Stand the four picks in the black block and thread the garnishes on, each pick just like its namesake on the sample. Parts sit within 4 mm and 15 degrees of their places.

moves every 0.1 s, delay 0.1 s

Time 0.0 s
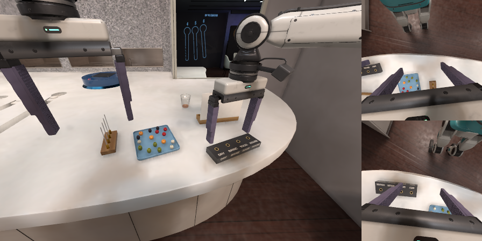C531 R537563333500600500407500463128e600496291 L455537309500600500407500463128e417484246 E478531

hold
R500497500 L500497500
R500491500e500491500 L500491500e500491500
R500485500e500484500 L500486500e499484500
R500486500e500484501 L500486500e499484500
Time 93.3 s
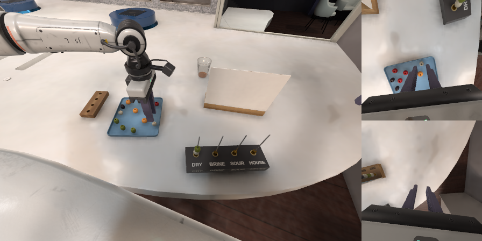C550 R638568321500600500583500444030e612509250 L472595335500600500490500401030e400519313 E520551

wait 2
L500504500500498500500
L500509500
L500515500500497501500
L500519500
L500520500500498500500e502504502
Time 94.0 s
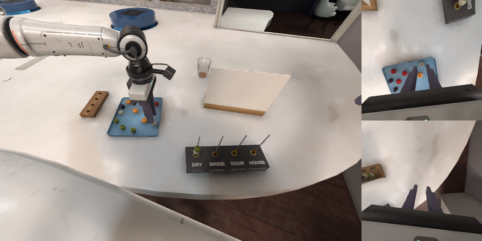C550 R638568321500600500583500444030e612509250 L472600335499600500493500400030e401522314 E520551

L499518500
L500513500
L500509500
L500504500
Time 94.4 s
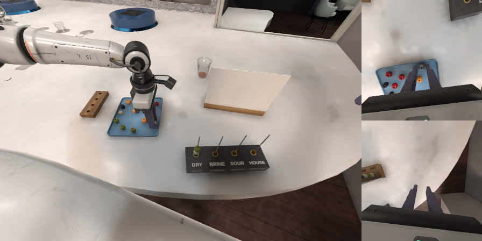C550 R638568321500600500583500444030e612509250 L472607335499600500495500400030e402523315 E520551

L500501500
hold
hold
L500500500500500500483
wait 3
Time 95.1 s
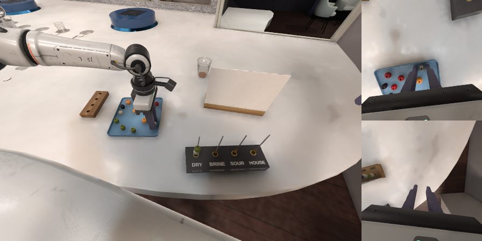C550 R638568321500600500583500444030e612509250 L472608335499600500495500400030e402523315 E520551

hold
hold
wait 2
L500493500
L501485500
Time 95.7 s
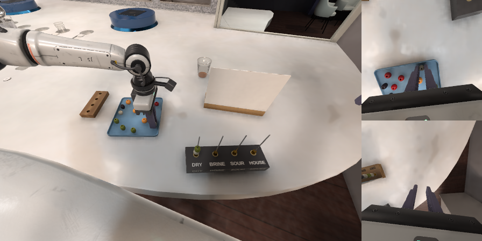C550 R638568321500600500583500444030e612509250 L472608335499600500495500400017e402523315 E520551

L503474497
L507466493
L516462485
L526463476e518479505
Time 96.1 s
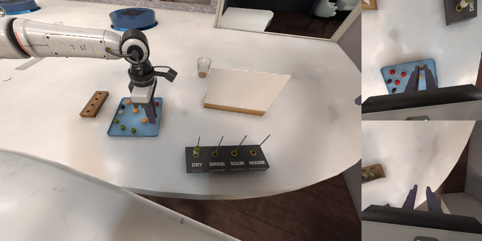C550 R638568321500600500583500444030e612509250 L474595333500600500495500400017e403518314 E520551

L532466470e524476506
L534468469e527477506
L534469468e529480506
L534470468e531478504
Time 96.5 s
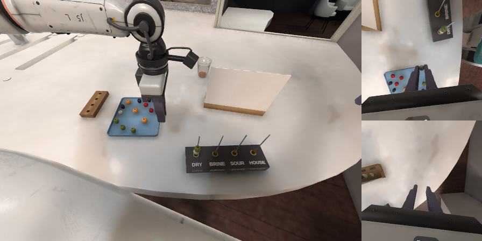C550 R638568321500600500583500444030e612509250 L488580320499600501495501400017e415508317 E520551

L535473468e534478502
L536476468e535479500
L532482470
L527488475
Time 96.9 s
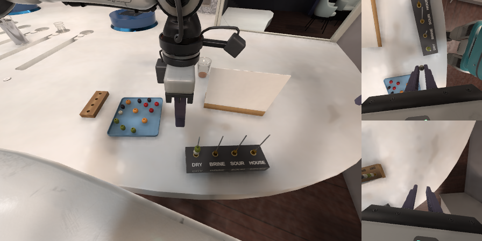C550 R637568321500600500583500444030e612509250 L503569306499600500495500400017e431499317 E520551

L519494482
L512497489
L505499495
L501500499500500499500
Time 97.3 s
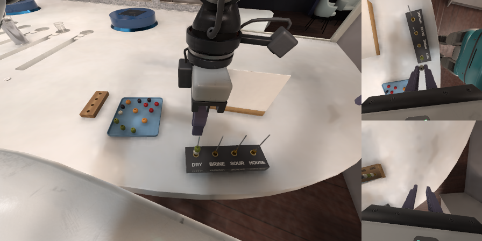C550 R638568321500600500583500444030e612509250 L510566299499600500495500400017e437496316 E520551

hold
hold
hold
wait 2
L501505501
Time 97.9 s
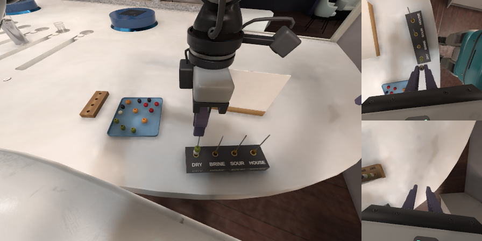C550 R638568321500600500583500444030e612509250 L510566299500600500495500400017e437497316 E520551

L503511501
L503516501
L502517500
L501514500
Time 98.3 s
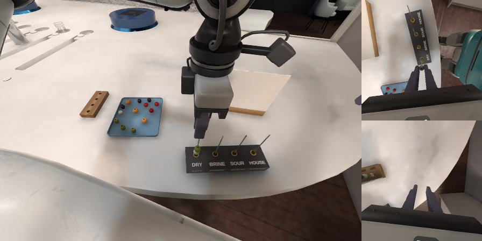C550 R638568321500600500583500444030e612509250 L511571299500600500495500400017e439499317 E520551

L500513500
L500517500
L500521500
L500523500e503507503
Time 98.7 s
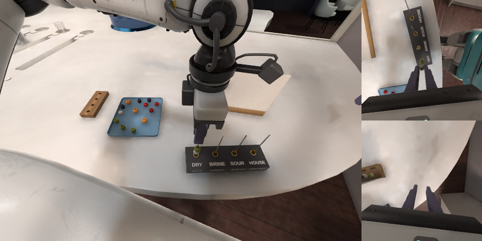C550 R638568321500600500583500444030e612509250 L511579299500600500495500400017e440502319 E520551

L500522500e503506503
L500517500
L500511500
L500505500
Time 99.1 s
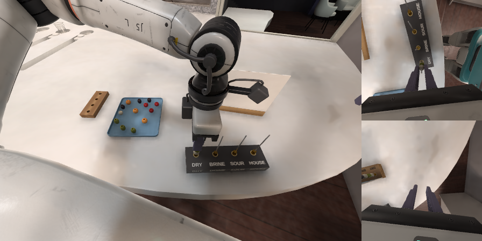C550 R638569321500600500583500444030e612509250 L511587299500600500495500400017e441505320 E520551

hold
hold
L500500500500500500512
hold
hold
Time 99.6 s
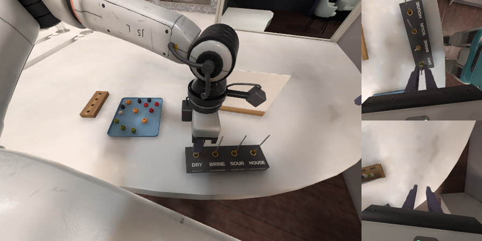C550 R638569321500600500583500444030e612509250 L511588299500600500495500400017e441505320 E520551

hold
hold
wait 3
L500493500
L500485500
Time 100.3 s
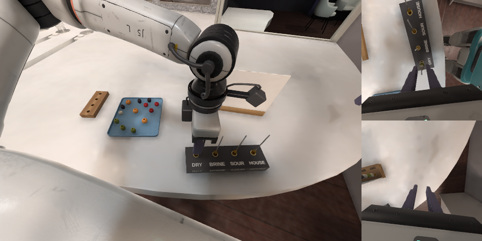C550 R638569321500600500583500444030e612509250 L511588299500600500495500400029e441505320 E520551

L500473500500495500500
L500465501500490500500
L497465504500486500500
L492470509499485500500
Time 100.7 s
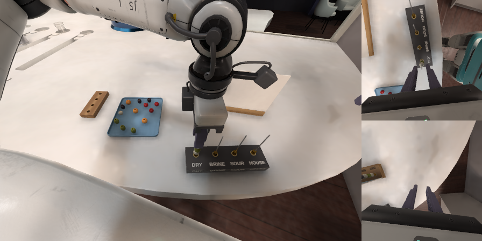C550 R638569321500600500583500444030e612509250 L511575299500600500505500400029e438499317 E520551

L484483518499484500500
L477496527500482500500e473499496
L473505531500481501500
L473509531500481501500
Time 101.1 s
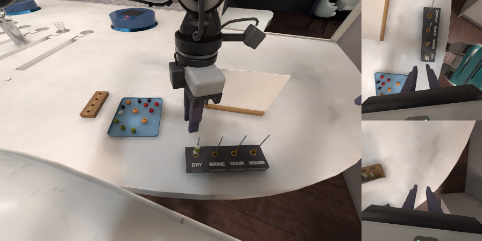C550 R638569321500600500583500444030e612509250 L503570308501600500530499405029e427499316 E520551

L473512531500481501500
L473512532501481500500
L472512531501481500500
L473512531500481500500
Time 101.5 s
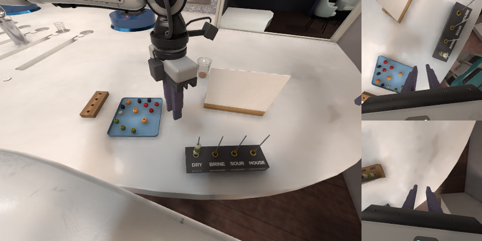C550 R638569321500600500583500444030e612509250 L492574322501600500556499417029e415504315 E520551

L473512531500481501500e482507495
L473512531500481501500
L473511531501481500500
L473512531501481501500
